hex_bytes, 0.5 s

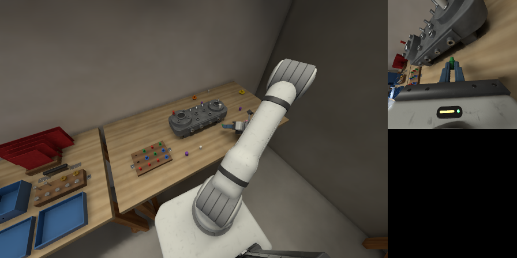R 200 655 581, -74 49 46, 66 65 38, 10. Base. Head -26 49. Camera 725, 0 76 65, 100 0 0

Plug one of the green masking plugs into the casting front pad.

91E8048C5800800800FFF800800800800800
